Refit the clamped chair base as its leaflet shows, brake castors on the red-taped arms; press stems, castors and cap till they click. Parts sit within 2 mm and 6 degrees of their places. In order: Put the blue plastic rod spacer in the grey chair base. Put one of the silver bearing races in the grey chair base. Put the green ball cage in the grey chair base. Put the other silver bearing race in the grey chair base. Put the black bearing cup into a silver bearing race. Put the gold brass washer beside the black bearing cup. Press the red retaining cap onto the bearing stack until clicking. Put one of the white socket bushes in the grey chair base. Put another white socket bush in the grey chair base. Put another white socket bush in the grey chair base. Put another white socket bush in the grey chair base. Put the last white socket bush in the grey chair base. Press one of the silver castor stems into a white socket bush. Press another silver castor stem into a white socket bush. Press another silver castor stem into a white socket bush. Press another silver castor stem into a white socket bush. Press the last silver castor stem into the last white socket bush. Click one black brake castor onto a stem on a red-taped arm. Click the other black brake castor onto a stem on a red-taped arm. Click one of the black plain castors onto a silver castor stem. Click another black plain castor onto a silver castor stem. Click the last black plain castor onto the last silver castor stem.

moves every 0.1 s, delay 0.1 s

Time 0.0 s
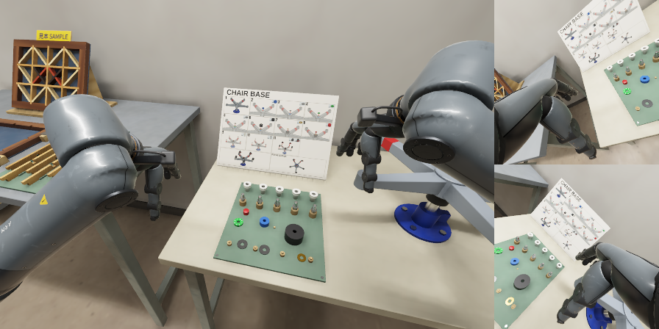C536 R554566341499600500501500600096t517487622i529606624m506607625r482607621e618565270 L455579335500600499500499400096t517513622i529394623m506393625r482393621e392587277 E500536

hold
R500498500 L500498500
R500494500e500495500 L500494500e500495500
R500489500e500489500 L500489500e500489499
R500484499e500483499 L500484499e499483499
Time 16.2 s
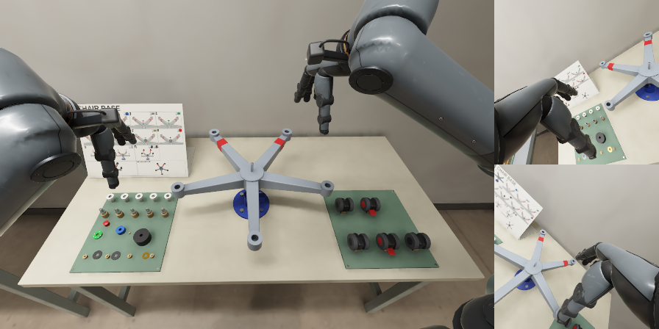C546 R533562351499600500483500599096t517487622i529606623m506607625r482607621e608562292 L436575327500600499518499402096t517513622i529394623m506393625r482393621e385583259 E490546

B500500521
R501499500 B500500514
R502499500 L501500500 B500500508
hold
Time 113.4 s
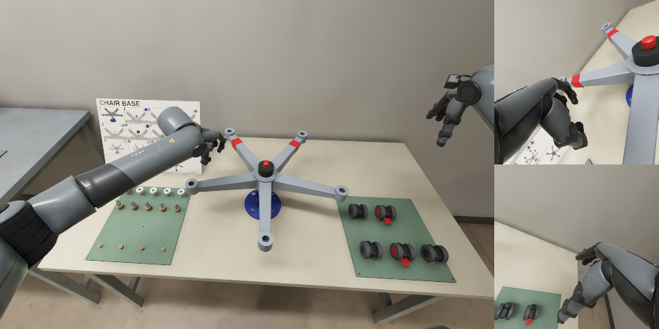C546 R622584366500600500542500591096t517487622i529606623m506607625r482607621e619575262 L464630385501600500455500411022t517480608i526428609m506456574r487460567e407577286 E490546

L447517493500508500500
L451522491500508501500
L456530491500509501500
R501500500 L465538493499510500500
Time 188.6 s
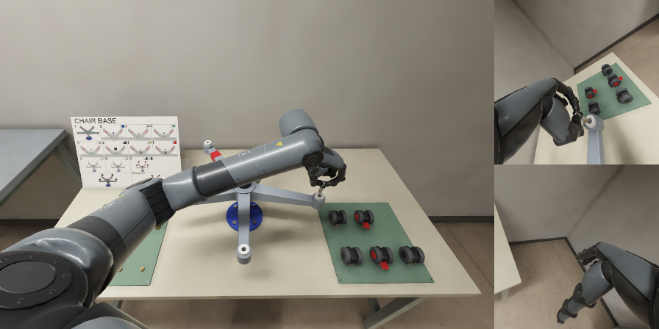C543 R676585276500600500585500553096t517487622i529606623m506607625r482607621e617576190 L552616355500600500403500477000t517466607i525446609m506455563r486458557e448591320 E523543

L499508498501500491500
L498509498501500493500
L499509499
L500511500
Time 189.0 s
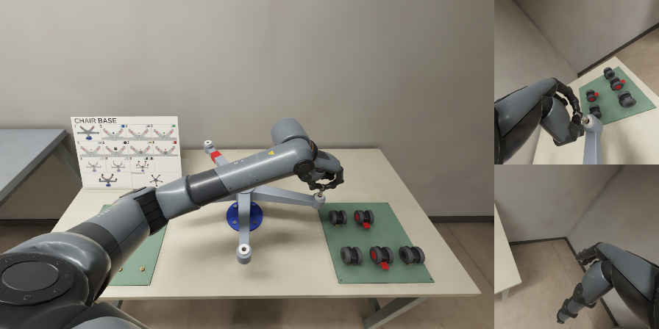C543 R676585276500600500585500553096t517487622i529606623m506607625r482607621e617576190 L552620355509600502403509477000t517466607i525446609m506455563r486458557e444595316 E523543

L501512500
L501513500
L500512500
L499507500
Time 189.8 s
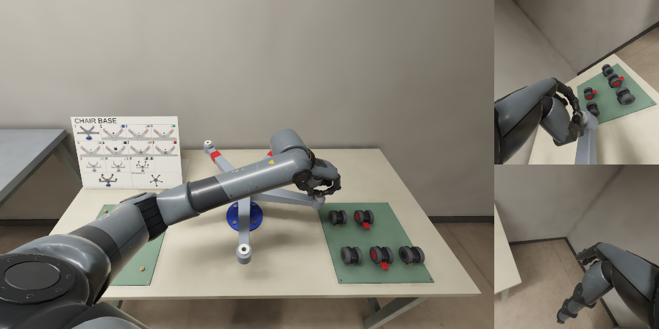C543 R676585276500600500585500553096t517487622i529606623m506607625r482607621e617576190 L552626355509600502403510477000t517466607i525446609m506455563r486458557e444597315 E523543

L500515500
L499519500
L499517500t501492498i500507497
L499515500
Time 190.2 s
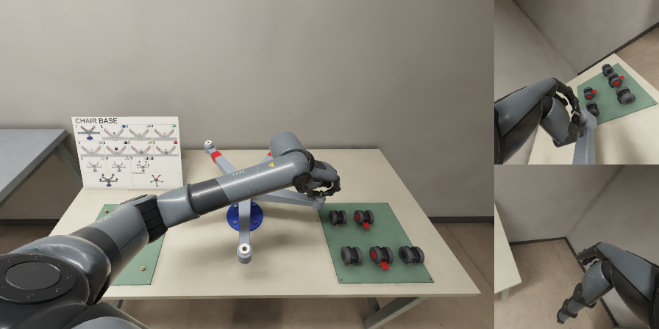C543 R676585276500600500585499553096t517487622i529606623m506607625r482607621e618577191 L553628356510599503403511477000t517466605i525445608m506455563r486458557e445598315 E523543

L500508500
L500501500
L500497500
L500493500
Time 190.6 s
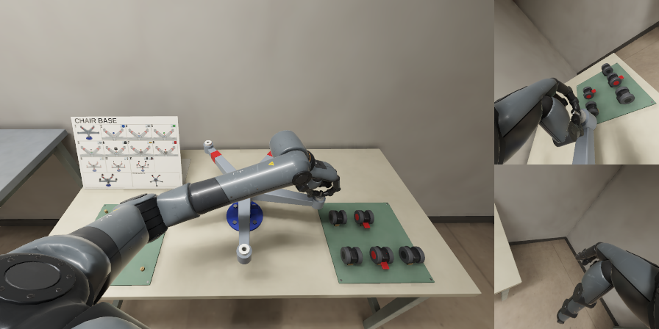C543 R676586276500600500585500553096t517487622i529606623m506607625r482607621e617576190 L552627354509600501403509477000t517466607i525446609m506455563r486458557e444598315 E523543

L500493500
Lt501491497i499509495
L500495500
hold
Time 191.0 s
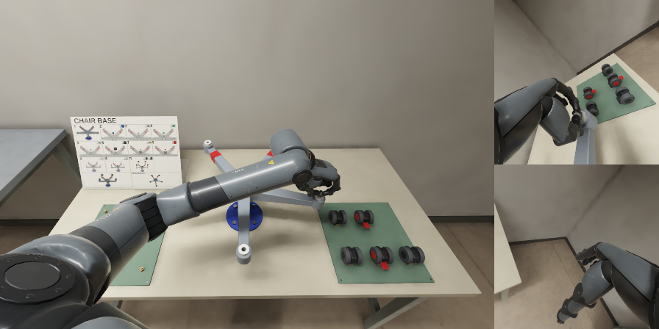C543 R676585276500600500585500553096t517487622i529606623m506607625r482607621e617576190 L552626354509600502403509477000t517466608i525446610m506455563r486458557e444597315 E523543

hold
Lt502493497i500507496
Lt501498499i500502499
Lt500501500i500499500
Li500498500
Lt500501499i500498499
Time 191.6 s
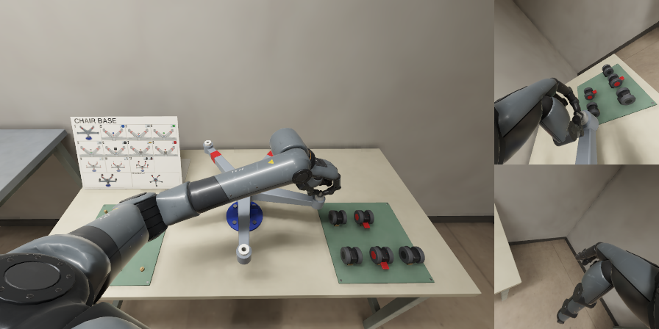C543 R676585276500600500585500553096t517487622i529606623m506607625r482607621e617576190 L552625355509600502403510477001t516468609i525445611m506455563r486458557e444597315 E523543

Lt500502499i500497499
Lt500505499i500493499m500500502r500501502
Lt501508500i501490500m500501506r500501505
Lt501505500i501492499m500500506r500502506
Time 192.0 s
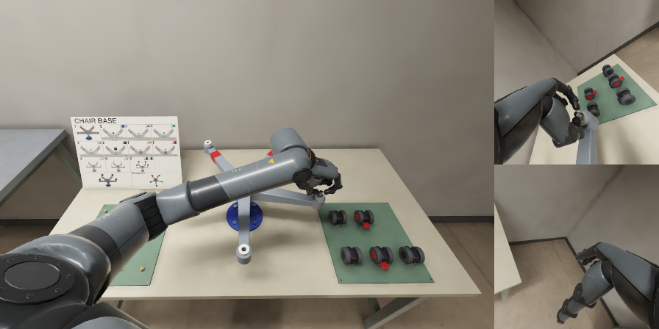C543 R676586276500600500585500553096t517487622i529606623m506607625r482607621e617576190 L552625355509600502403509477009t517472608i525438610m506455565r487459558e444597315 E523543

Lt500501500i500496499m500500506r500502506
L500500500t500498500m500500506r500501505
Lr500500504
Lm500501504
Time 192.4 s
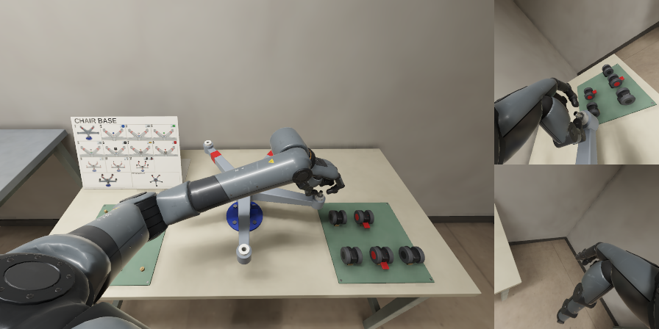C543 R676585276500600500585500553096t517487622i529606623m506607625r482607621e617576190 L552625355509600502403509477011t517473608i526434609m506456573r487460565e444597315 E523543

hold
L500498500
L500492500
L499486500
L495486500
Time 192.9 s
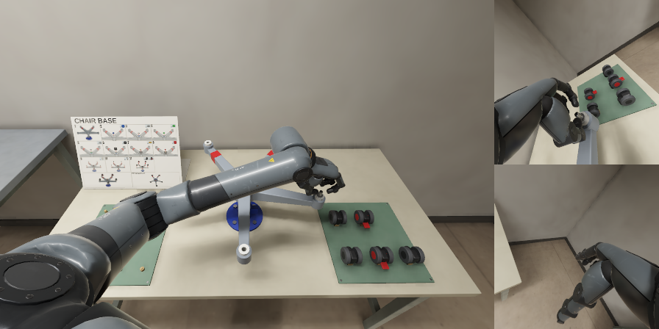C543 R676585276500600500585500553096t517487622i529606623m506607625r482607621e617576190 L552623355509600502403509477011t517473608i526434609m506457575r487460566e444596316 E523543

L490489500
L479493500
L468495501
L457497501499500500500
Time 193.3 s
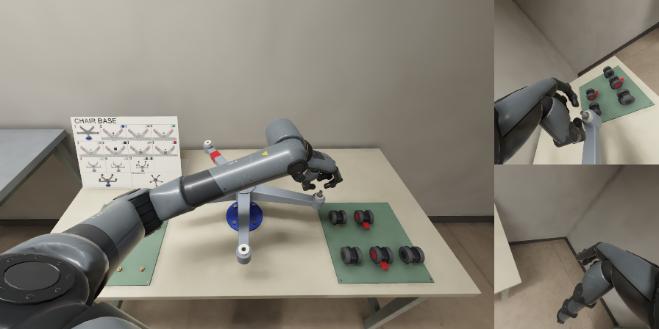C543 R676586276500600500585500553096t517487622i529606623m506607625r482607621e617576190 L546619355509600502403509477011t517473608i526434609m506457575r487460566e436595315 E523543

L449497502
L445498502499498501500
L445499501499497501500
L445499501499497501500
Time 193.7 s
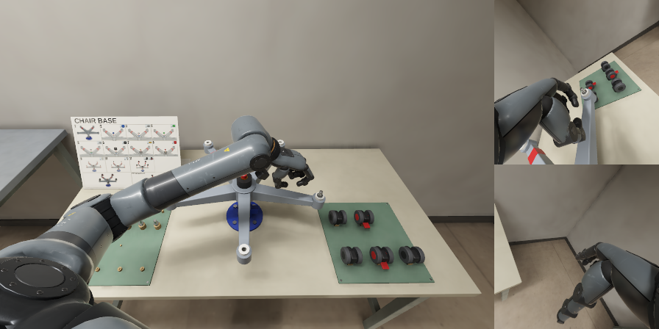C543 R676585276500600500585500553096t517487622i529606623m506607625r482607621e617576190 L524617355509600502404509475011t517473608i526434609m506457575r487460566e418593308 E523543

L445499502500497502500
L445500502499496502500
L445500502499496501500
L445500502499497501500
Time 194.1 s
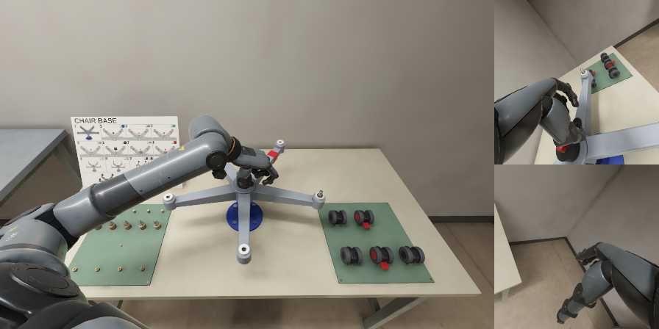C543 R676585276500600500585500553096t517487622i529606623m506607625r482607621e617576190 L500617356507600502405508470011t517473608i526434609m506457575r487460566e400588297 E523543

L444501502499497501500e471487470
L444501501499497501500e475490468
L444501501
L444500502500498502500
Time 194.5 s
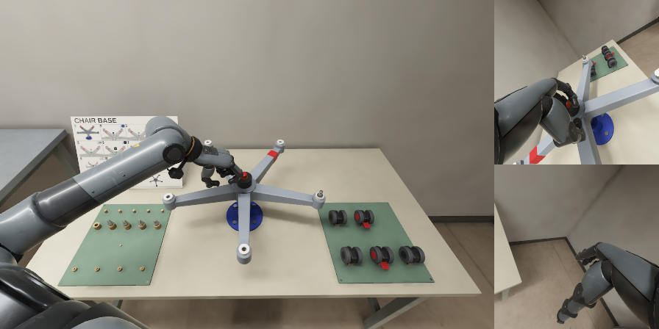C543 R676585276500600500585500553096t517487622i529606623m506607625r482607621e617576190 L476617356507600502406507466011t517473608i526434609m506457575r487460566e389583283 E523543

L444500503500497502500
L444501502499497501500
L444502502499498501500
L444502502499498502500
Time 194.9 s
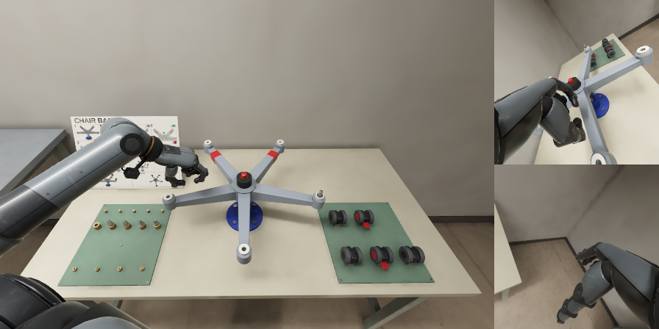C543 R676585276500600500585500553096t517487622i529606623m506607625r482607621e617576190 L452617357506600502407506463011t517473608i526434609m506457575r487460566e384581271 E523543

L444504502499497502500
L444506502499496501500
L444508501499496501500
L445510501499496502500
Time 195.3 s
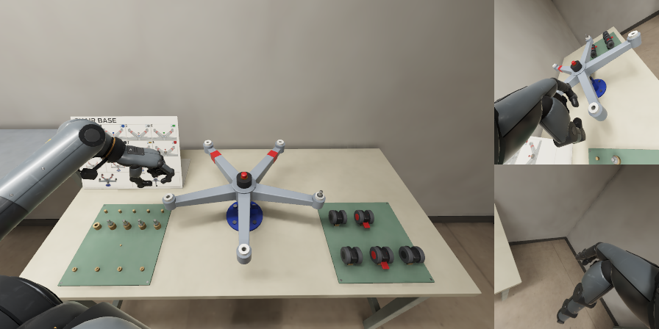C543 R676585276500600500585500553096t517487622i529606623m506607625r482607621e617576190 L428618358504600501409504459011t517473608i526434609m506457575r487460566e383582264 E523543

L446512501499496502500
L447516502499496502500
L448520502
L451524501500498501500
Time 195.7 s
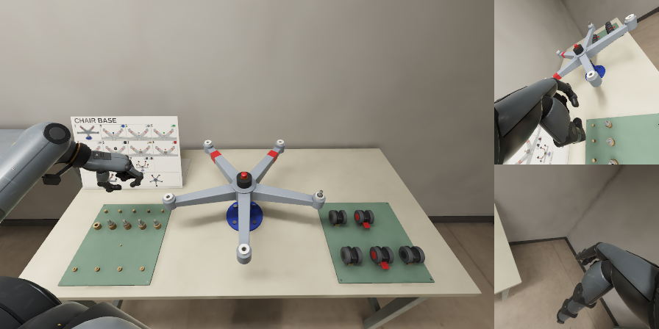C543 R676585276500600500585500553096t517487622i529606623m506607625r482607621e617576190 L404624358502600501411502454011t517473608i526434609m506457575r487460566e383583262 E523543

L455529501500497501500
L459536500
L465540501500498502500
L473545501500498502500e506507512
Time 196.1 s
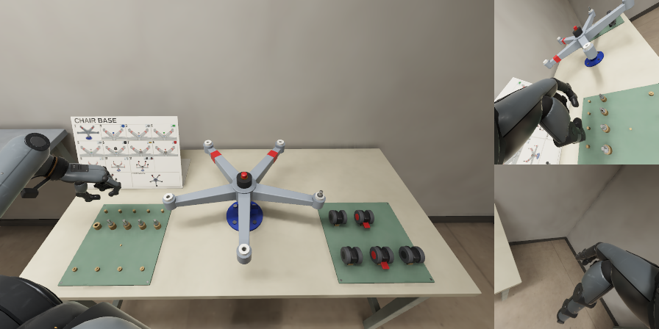C543 R676585276500600500585500553096t517487622i529606623m506607625r482607621e617576190 L385638358502600500413502451011t517473608i526434609m506457575r487460566e385586266 E523543

L481547500500498502500
L489542500500498501500
L495535500500498501500
L498525500
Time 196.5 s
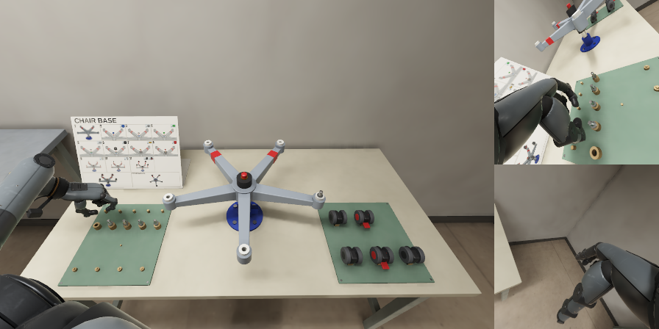C543 R676585276500600500585500553096t517487622i529606623m506607625r482607621e617576190 L378657359501600500414501448011t517473608i526434609m506457575r487460566e389591271 E523543

L500516500
L501507500
hold
L500500500
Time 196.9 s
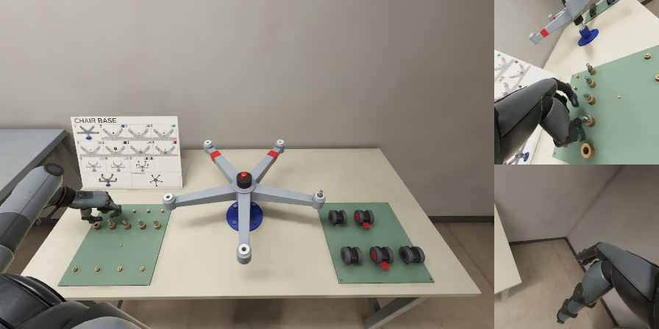C543 R676585276500600500585500553096t517487622i529606623m506607625r482607621e617576190 L378663359500600500415500448011t517473608i526434609m506457575r487460566e390592272 E523543

hold
hold
L500507501
L500514501499500500500
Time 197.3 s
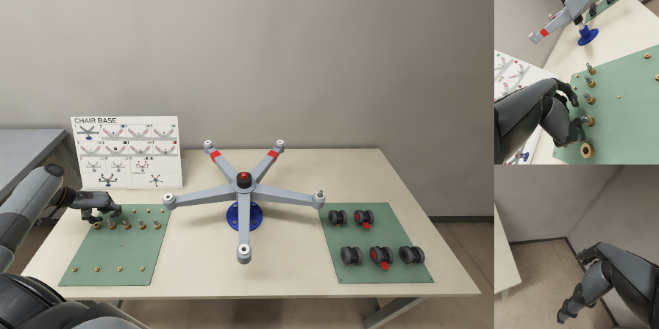C543 R676585276500600500585500553096t517487622i529606623m506607625r482607621e617576190 L377664359500600500415500448011t517473608i526434609m506457575r487460566e391592273 E523543

L500515500
L500511500
L500506500
L500502500
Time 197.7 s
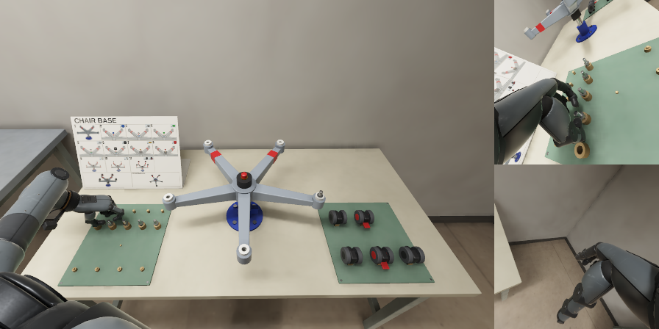C543 R676585276500600500585500553096t517487622i529606623m506607625r482607621e617576190 L377669359500600499415500448011t517473608i526434609m506457575r487460566e393594275 E523543

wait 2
Lt500498499i500502500
Lt500496500i499505500
hold
Lt500497500i499505500
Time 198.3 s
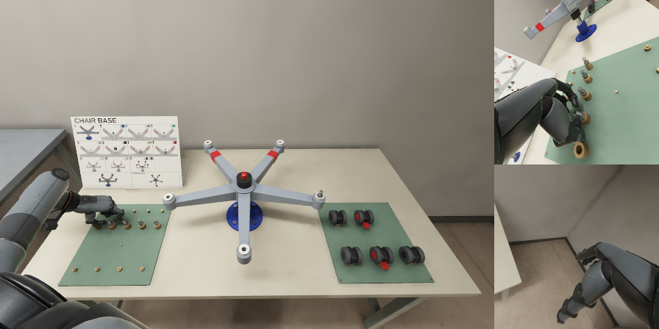C543 R676585276500600500585500553096t517487622i529606623m506607625r482607621e617576190 L377669359500600500415500448007t517470608i525437609m506457575r487460566e393594275 E523543

Lt500498500i499505500
Li499505500
Lt500498500i499505500
Lt500497500i500505500
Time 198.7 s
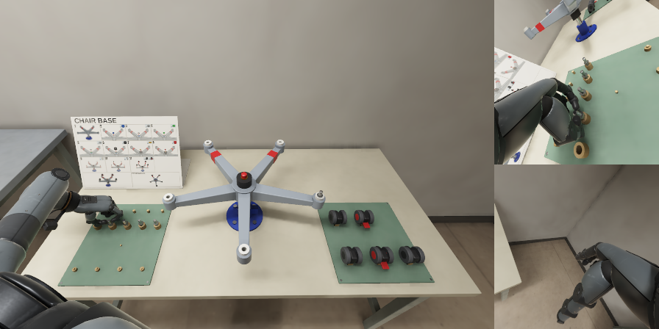C543 R676585276500600500585500553096t517487622i529606623m506607625r482607621e617576190 L377669359500600500415500448001t517468608i525443609m506457575r487460566e393594275 E523543

Lt500501500i500501500
Lt501498499i500501499
Lt501496497i500503497m500500497r500500497
Lt501494497i500505497
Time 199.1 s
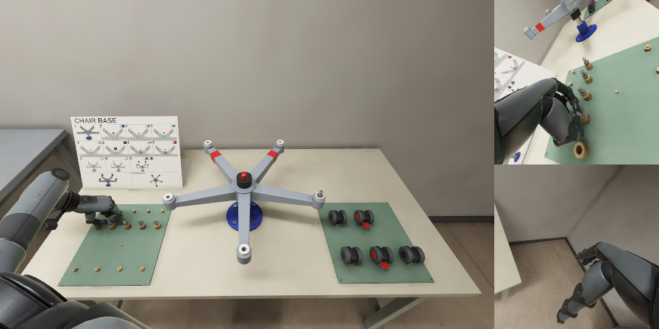C543 R676585276500600500585500553096t517487622i529606623m506607625r482607621e617576190 L377669359500600500415500448000t517467608i525445609m506457575r487460566e393594275 E523543

Lm500500497r500500497
Lt501494498i500506497m500500497r500500497
L500498500m500500497r500500497
L500492500m500500497
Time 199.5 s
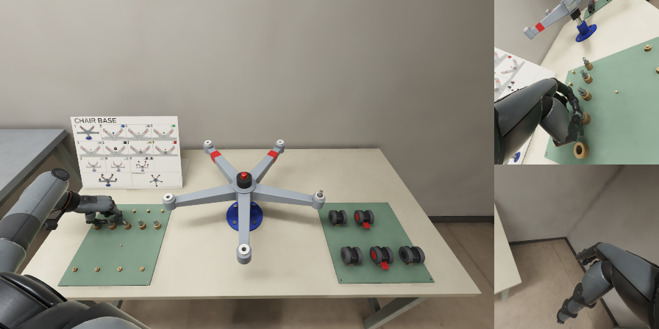C543 R676585276500600500585500553096t517487622i529606623m506607625r482607621e617576190 L378669359500600500415500448000t517466607i525445608m506456571r487460562e392594275 E523543

L500486500m500500497r500500497
L500482499
L500479500m500500497r500499497
L503471501500499500500
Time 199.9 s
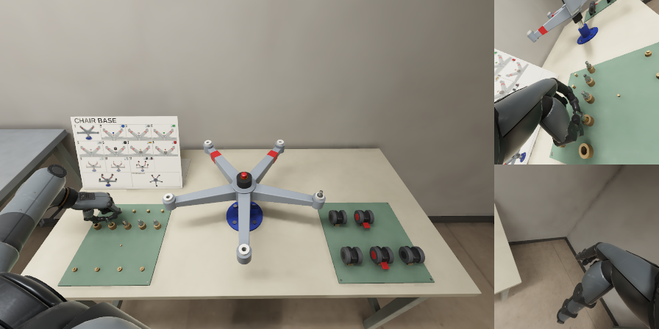C543 R676585276500600500585500553096t517487622i529606623m506607625r482607621e617576190 L378663359500600499415500448000t517466607i525445609m506456567r487460559e390592272 E523543

L507463503501498500500
L514457506501498499500m500499498r500499499e489486488
L522455509500498499500
L531457513500498499500
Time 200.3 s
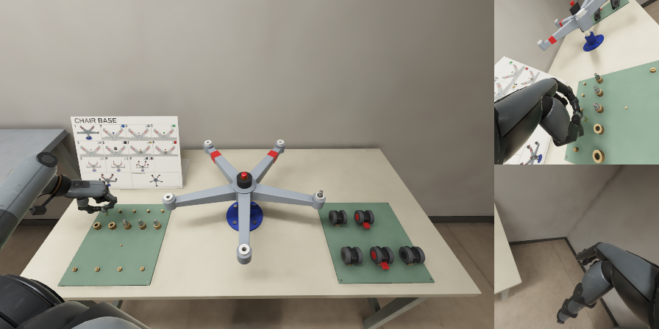C543 R676585276500600500585500553096t517487622i529606623m506607625r482607621e617576190 L382647361500600501416501446000t517466607i525445609m506456565r487458557e386586267 E523543

L536463515500498499500
L540469517500498499500
L544473518501498499500
L546478518501497499500
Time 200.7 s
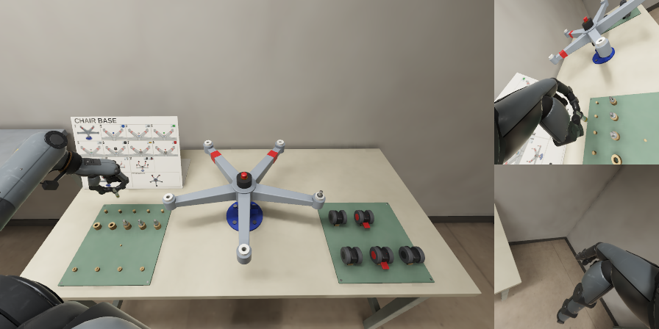C543 R676585276500600500585500553096t517487622i529606623m506607625r482607621e617576190 L399631368501600501418501443000t517466607i525445609m506455564r487458557e385584269 E523543

L548481519501496498500
L549484520501496498500e503497517
L549486520501496499500
L550489520501497499500
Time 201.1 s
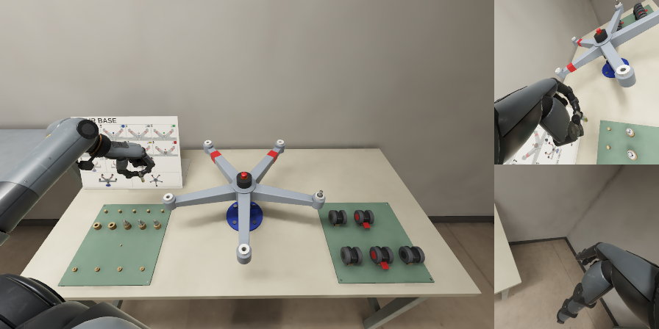C543 R676585276500600500585500553096t517487622i529606623m506607625r482607621e617576190 L420623376502600501421503438000t517466607i525445609m506455564r487458557e386582277 E523543

L550491520502497498500
L551492520
L551493520501498499500
L551495520501497499500
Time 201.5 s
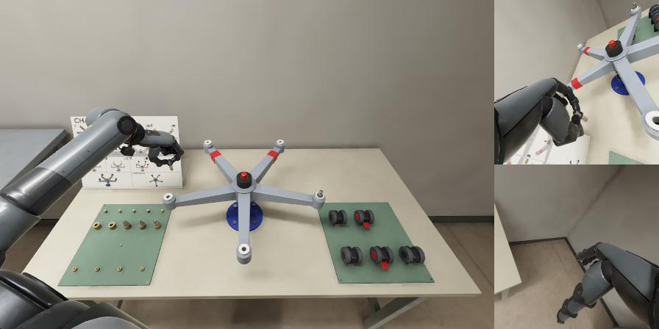C543 R676585276500600500585500553096t517487622i529606623m506607625r482607621e617576190 L442619385503600503424504435000t517466607i525446609m506455564r487458557e392583289 E523543

L551496520501497499500
L551496520501498499500
L551495520501498499500
L551496520501497499500
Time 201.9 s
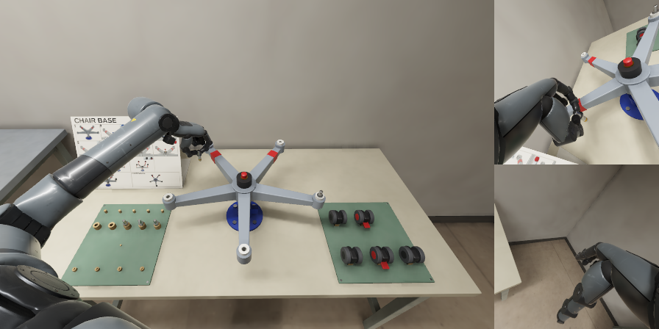C543 R676585276500600500585500553096t517487622i529606623m506607625r482607621e617576190 L464617394504600503426505432000t517466607i525446609m506455564r487458557e403585302 E523543

L552496520502497499500
L551496520502497499500
L551496520502497499500
L551497520502496499500
